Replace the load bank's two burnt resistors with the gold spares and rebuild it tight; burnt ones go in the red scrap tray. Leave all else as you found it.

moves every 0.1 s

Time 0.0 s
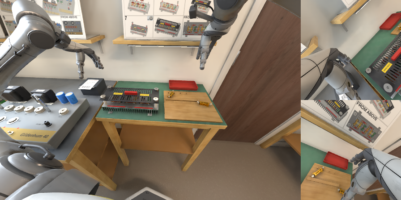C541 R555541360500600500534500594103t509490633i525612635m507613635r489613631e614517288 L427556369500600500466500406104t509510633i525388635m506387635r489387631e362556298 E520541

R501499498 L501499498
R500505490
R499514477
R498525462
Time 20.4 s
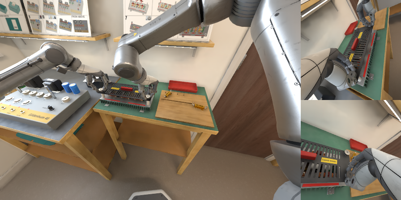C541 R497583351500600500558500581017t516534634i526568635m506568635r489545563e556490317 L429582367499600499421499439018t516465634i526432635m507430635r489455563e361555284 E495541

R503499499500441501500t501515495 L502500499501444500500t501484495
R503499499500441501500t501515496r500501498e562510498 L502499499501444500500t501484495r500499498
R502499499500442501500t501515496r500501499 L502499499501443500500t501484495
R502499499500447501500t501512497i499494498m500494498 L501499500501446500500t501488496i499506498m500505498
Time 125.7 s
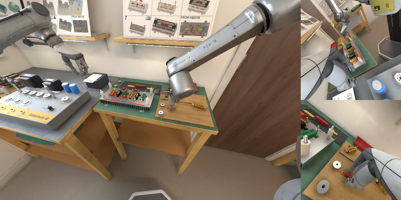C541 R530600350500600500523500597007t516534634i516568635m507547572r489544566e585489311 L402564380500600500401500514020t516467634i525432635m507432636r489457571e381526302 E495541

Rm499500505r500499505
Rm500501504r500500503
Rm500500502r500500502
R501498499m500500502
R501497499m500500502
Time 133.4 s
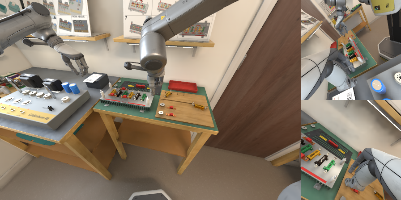C542 R502575353500600499523500597007t516533634i517568635m507547580r489543572e569477304 L402565380500600500401500514020t516467634i525432635m507432636r489457571e381526302 E495541

R448500533e452519523
R448500534e453522521
R447500534
R447501534
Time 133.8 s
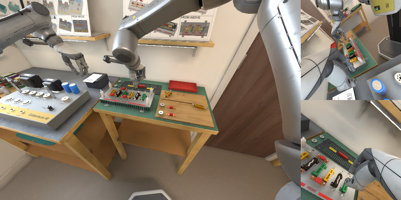C541 R480575367500600499523501597007t516533634i517568635m507547580r489543572e550485312 L402564379500600500401500514020t516467634i525432635m507432636r489457571e381526302 E495541

R448502533
R451509531
R457517528
R472526518
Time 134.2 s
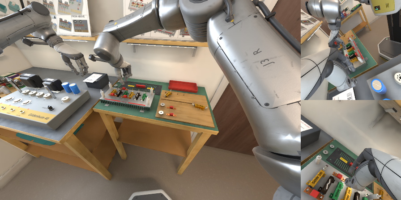C542 R460579380500600499523501597007t516533634i517568635m507547580r489543572e532498318 L402564379500600500401500514020t516467634i525432635m507432636r489457571e381526301 E495541

R488530508
R499525501
R502516499t500501500i500499500
R502509499t500504500i500496500
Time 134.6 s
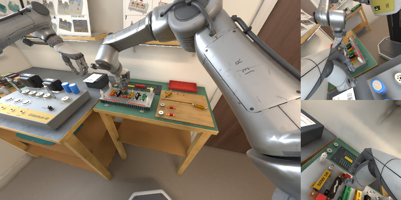C542 R458588381500600500523500597007t516534634i517567635m507547580r489543572e527505320 L402564379500600500401500514020t516467634i525432635m507432636r489457571e381526301 E495541

R501505499
R501502499t501504500i501495500
Rt501504500i501495500
Rt500499500i500497500
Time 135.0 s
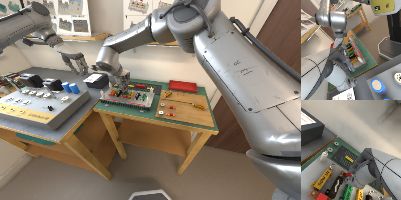C542 R459589381500600500523500597001t516537634i517563636m507547580r489543572e527505321 L402564379500600500401500514020t516467634i525432635m507432636r489457571e381526301 E495541

Rt500503499i500496499r500500499
Rt501508497i501493497m500500497r500500497
Rt501512496i502490496
R501498499t501511496m500500496r500500497
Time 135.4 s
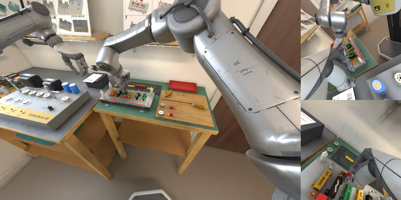C542 R459589381500600500523500597000t517538634i517562635m507547578r489543569e527505321 L402564379500600500401500514020t516467634i525432635m507432636r489457571e381526301 E495541

R501496499t501511497m500500497r500500497
R501492499t501511497m500500497r500500497
R501488499t501511497i501490496m500500497r500501497
R503480498e501492496
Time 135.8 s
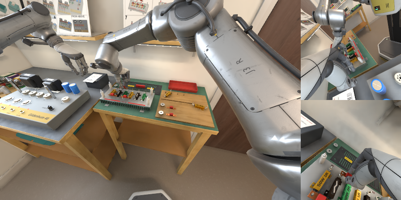C542 R459586381500600500523500597000t517538634i517562635m507547574r489544565e527504320 L402564379500600500401500514020t516467634i525432635m507432636r489457571e381526301 E495541

R507470497t501510497m500500497r500501497
R521468492
R542477485t501510497m500500497r500501497
R558487480
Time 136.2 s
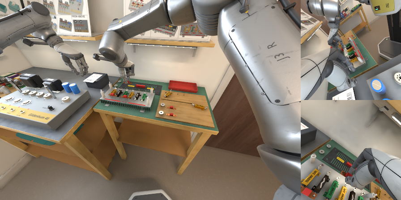C542 R467576378500600501523499597000t517538634i517562635m507547571r489545562e536495317 L402564379501600500401501514020t516467634i525432635m507432636r489457571e381526301 E495541

R565494478t501510497i502490497m500501497r500501498
R566498477e553479489
R566499476e553482487
R566500476e554486485
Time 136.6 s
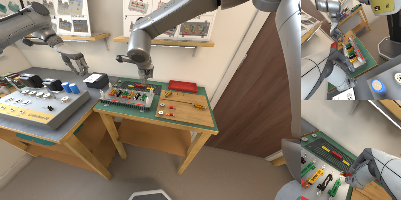C542 R496575368499600501523499597001t517538634i518562635m507548568r489546560e559484312 L402564379501600500401501514020t516467634i525432635m507432636r489457571e381526301 E495541

R566500476e556490484
R567501476e557494482
R567501477e557497479
R566506477e556502478
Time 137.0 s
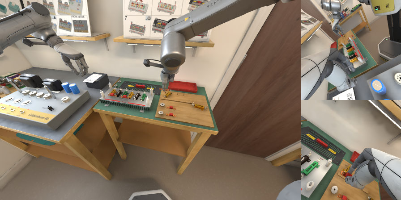C541 R519575360499600501523499597001t517538634i518562635m507548568r489546560e583480303 L402564379501600500401501514020t516467634i525432635m507432636r489457571e381526302 E495541

R564514477e554510481
R556529480e551524493
R545543485e537530505
R529548490
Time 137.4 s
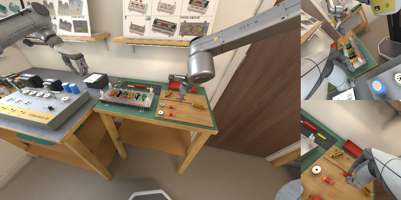C541 R543589352499600500523500597001t517538634i518562635m507548568r489546560e603488299 L402564380500600500401500514020t516467634i525432635m507432636r489457571e380526302 E495541

R515541494
R505528497
R501516498
R500507498t501505499i501495499
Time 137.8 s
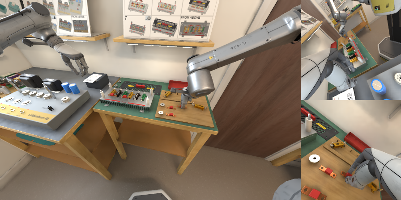C541 R546600351499600500523500597001t517538634i518562635m507548568r489546560e604494304 L402564379500600500401500514020t516467634i525432635m507432636r489457571e381526302 E495541

Rt500501500i500499500
R500500499t500499500i500501500
hold
Rt500499499i500501499
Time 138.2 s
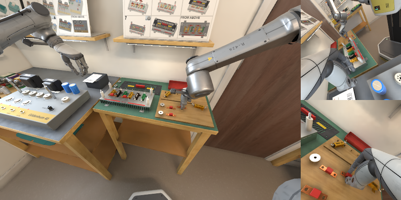C541 R545600351500600500523500597003t516536634i518564636m507548568r489546560e604494305 L402564380500600500401500514020t516467634i525432635m507432636r489457571e381526302 E495541

Rt500499500
Rt499497500i499503500
hold
Rt500499500m500500502r500499503
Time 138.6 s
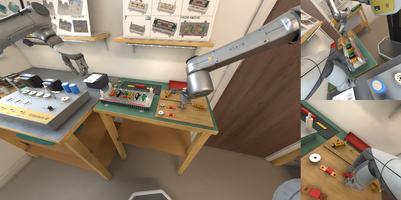C541 R545600351500600500523500597007t516534634i517566635m507548568r489546560e604494305 L402564380500600500401500514020t516467634i525432635m507432636r489457571e381526302 E495541

Ri500502500m500497505r500499506
Rt500499500m500499507r500499507
Ri500501500m500500504r500499506
Ri499500500m500500503r500499505
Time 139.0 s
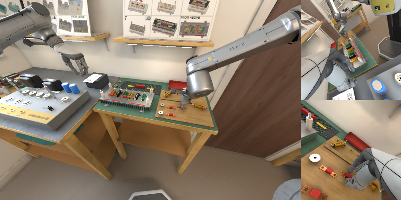C541 R545600351500600500523500597008t516533634i517568635m507547575r489544568e604494305 L402564380500600500401500514020t516467634i525432635m507432636r489457571e381526302 E495541

R501498499m500500502
R501497499m500500502
R500489499m500500502r500500501
R498476499m500500502
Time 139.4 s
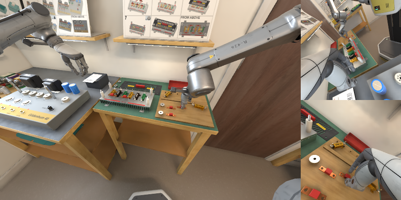C542 R545599351500600500523500597008t516533634i516568635m507546577r489544571e604493303 L402564379500600500401500514020t516467634i525432635m507432636r489457571e381526302 E495541

R490461501m500500502e497483486
R478452502m500500502e488478487
R464453504m500501502e475479497
R450464506e460483509
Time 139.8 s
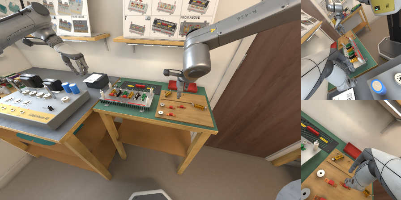C541 R534579353500600500523500597008t516533634i516568635m507547579r489544571e600485299 L402564380500600500401500514020t516467634i525432635m507432636r489457571e381526302 E495541

R440478509e448488519
R436490509e441494524
R435496509e439499523
R435498508e439503521
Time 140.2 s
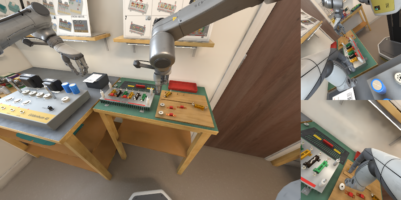C542 R512575356500600500523500597008t516533634i516568635m507547580r489544571e577481306 L402564380500600500401500514020t516467634i525432635m507432636r489457571e381526302 E495541

R436499508e440508519
R435500508e441511516
R436500509e442515513
R436500509e443518511
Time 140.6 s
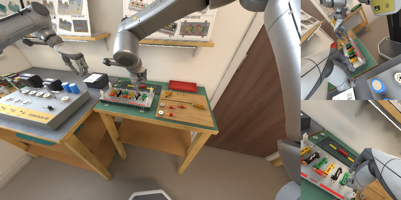C542 R481575360500600499523500597008t516533634i516568635m507547580r489544571e553484312 L402564379500600500401500514020t516467634i525432635m507432636r489457571e381526302 E495541

R436499509e443520509
R436500509e443523506
R438503509
R441511509
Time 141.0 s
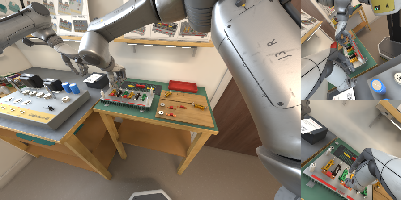C541 R454576364501600499523501597008t516533634i516568635m507547580r489544571e530493314 L402564379500600500401500514020t516467634i525432635m507432636r489457571e381526302 E495541

R455520507
R476528504
R494527502
R502520501
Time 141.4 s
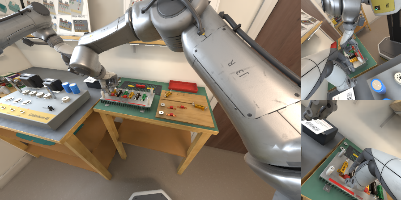C542 R445587365500600500523500597008t516533634i516568635m507547580r489544571e517503315 L402564379500600500401500514020t516467634i525432635m507432636r489457571e381526301 E495541

R503512500t500502500i500497500
R502506500t501503500i501495500
R501503500t501503500i501495500
Rt501503500i501495500
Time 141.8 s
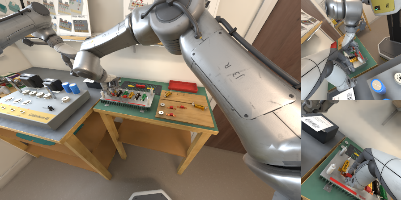C541 R445589366500600500523500597003t516536634i517564636m507547580r489544571e517505316 L402564379500600500401500514020t516467634i525432635m507432636r489457571e381526301 E495541

Rt500503500i500495500
Rt500499500i500499499
Rt500503499i501495498r500500499
Rt501509498i502492497m500500497r500500497
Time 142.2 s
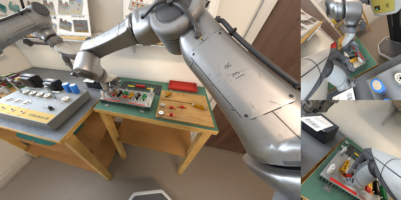C542 R445590366500600500523500597002t516536634i518561635m507547580r489544571e517505316 L402564379500600500401500514020t516467634i525432635m507432636r489457571e381526301 E495541

Rt501512497i501490497
R501497499t501511497i501491497m500500496r500500497
R501494499t501511497i502489497m500500497r500500497
R501490499t501510497m500500497r500500497
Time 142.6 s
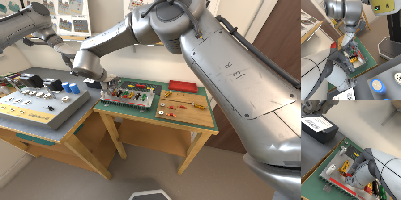C542 R445589366500600500523500597001t516537634i518561635m507547576r489544567e517505316 L402564379500600500401500514020t516467634i525432635m507432636r489457571e381526301 E495541

R502485498t501510497m500500497r500501497
R505475497t501511497i501489496m500500497r500501497
R511468496t501511497m500500497r500501497
R530472491e526475496
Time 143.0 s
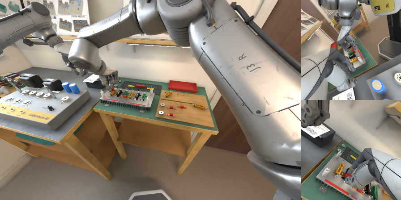C542 R448578365499600500523500597001t516537634i518561636m507547571r489545563e520500314 L402564379501600500401501514020t516467634i525432635m507432636r489457571e381526301 E495541

R550481486t501511496m500500497r500501498
R563490482
R566496480
R566499480t501511497m500501498r500501499
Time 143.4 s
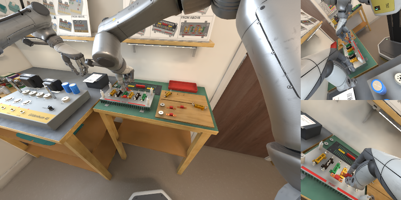C541 R472575358499600501523499597001t516537634i518560636m507547569r489546561e540487312 L402564379500600500401500514020t516467634i525432635m507432636r489457571e381526302 E495541

R566500480e552483492
R566500480e553485489
R567500480e554488488
R567500480e556492487
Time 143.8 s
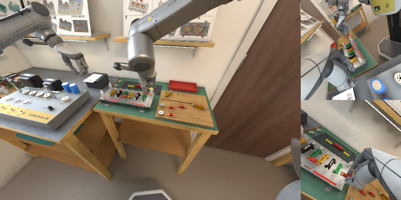C541 R499575350499600501523499597001t516537634i518560636m507548567r489547560e563480308 L402564379501600500401501514020t516467634i525432635m507432636r489457571e381526302 E495541

R567500481e558496484
R567501480e559500481
R566503480e560504479
R564511481e557509481
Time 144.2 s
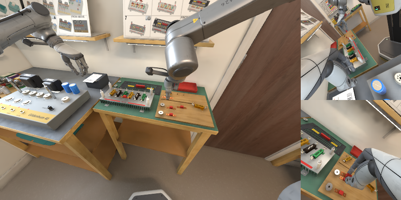C541 R525576343499600501523499597001t516537634i518560636m507548567r489547560e588478299 L402564380501600500401501514020t516467634i525432635m507432636r489457571e381526302 E495541

R560522482e551516485
R550537485e535520498
R537547489e517522511
R521544494
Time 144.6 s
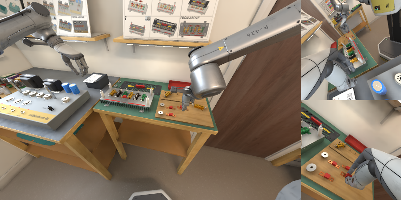C541 R543592337499600500523500597001t516537634i518560636m507548567r489547560e604486297 L402564380500600500401500514020t516467634i525432635m507432636r489457571e380526302 E495541

R509535497
R502521498
R500511498t501508497i501493497
R500503498t500503499i500497499
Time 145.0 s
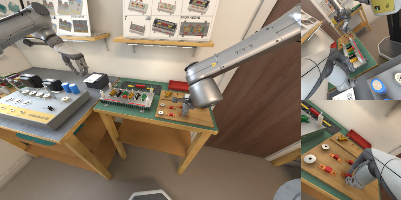C542 R544600337499600500523500597001t516537634i518561635m507548567r489547560e602491303 L402564380500600500401500514020t516467634i525432635m507432636r489457571e381526302 E495541

R501501499t500499500i500501500
hold
Rt500499500
Rt500499500i500501500
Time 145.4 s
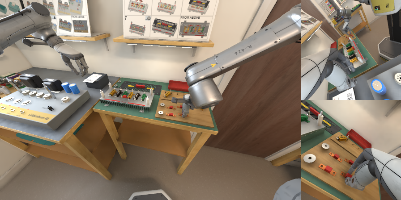C541 R544600337500600500523500597004t516535634i518562636m507548567r489547560e602491303 L402564380500600500401500514020t516467634i525432635m507432636r489457571e381526302 E495541

Rt500497500i500503500
Rt499497500i499504500
Rm500500501r500499501
Ri499503500m500499505r500498505
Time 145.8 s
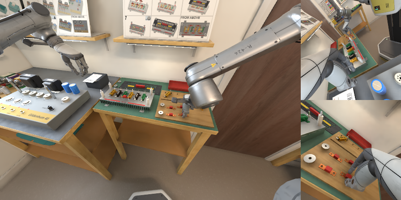C541 R544600337500600500523500597009t515532634i517566636m507548568r489546561e602491303 L402564380500600500401500514020t516467634i525432635m507432636r489457571e381526302 E495541

Rt500501500r500499506
Rm499499508r500499506
Rm499500505r500499505
Rm500501504r500499504
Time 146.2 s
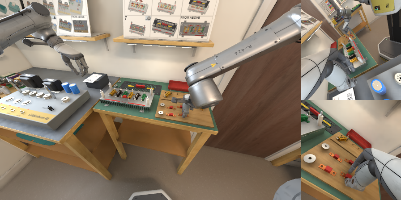C541 R544600337500600500523500597008t516533634i516568636m507547576r489544569e602491303 L402564380500600500401500514020t516467634i525432635m507432636r489457571e381526302 E495541

Rm500500502r500499503
Rm500500502 L504499498
R500498499m500500502 L517501496500501500500
R501494498m500500502 L533503493
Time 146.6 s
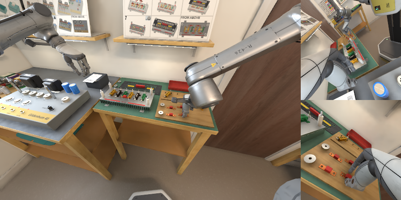C541 R544600337500600500523500597008t516533634i516568636m507547579r489543571e602491303 L406565379500600500401500515020t516467634i525432635m507432636r489457571e380526301 E495541

R503481498m500500502 L551506490500502500500e499498498
R507467497 L563507487500502500500
R517454494e539496459 L570507486500502500500
R530449489e556508447 L571507486500502499500
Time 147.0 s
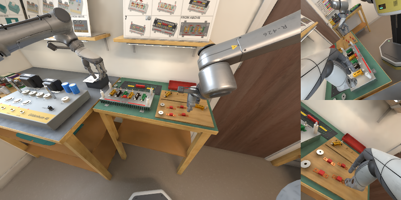C541 R549585336500600501523500597008t516533634i516568636m507547580r489543571e611488292 L431568374499600500402500517020t516467634i525432635m507432636r489457571e380525300 E495541

R546457485e566524438 L571508487501502499500
R557470481e570546435 L571508487501502499500
R564484478 L571508487500502499500
R566492478 L570509488500502499500e526500519
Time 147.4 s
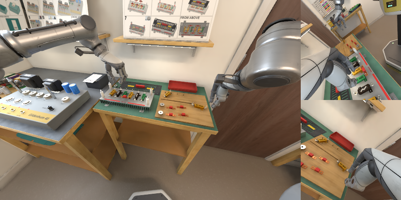C541 R571574328499600501523500597008t516533634i516568636m507547580r489543571e639505265 L459572370500600500402500520020t516467634i525432635m507432636r489457571e386524306 E495541

R566496478 L566513488500502499500e528501520
R566497477 L559518488500502499500e528503519
R565497477 L540524492
R562498478 L519527496501501499500
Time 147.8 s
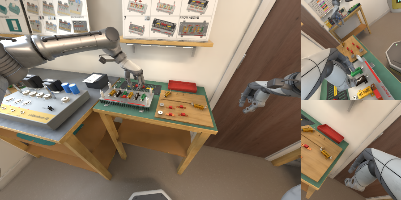C541 R598573320498600501523499597008t516533634i516568636m507547580r489543571e651540237 L480580366500600499403500523020t516467634i525432635m507432636r489457571e395525313 E495541

R552497482e497547459 L504519498
R538498486e495531474 L500507499
R521499492
R508499496
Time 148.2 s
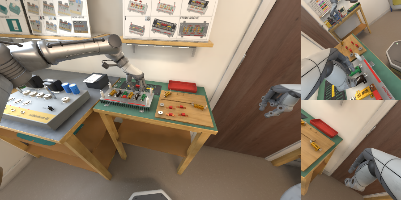C541 R611572315499600501523500597008t516533634i516568636m507547580r489543571e650556223 L481584366500600500403500523020t516467634i525432635m507432636r489457571e396528314 E495541

R501499499
hold
hold
hold
L498499498
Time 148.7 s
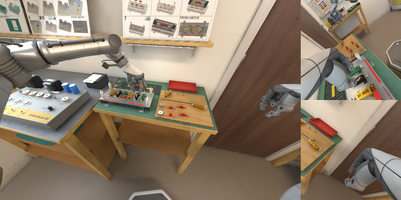C541 R612573315500600500523500597008t516533634i516568636m507547580r489543571e650555223 L481584366500600500403500523020t516467634i525432635m507432636r489457571e396528314 E495541

R498498499 L497499498
hold
hold
hold
L499507501
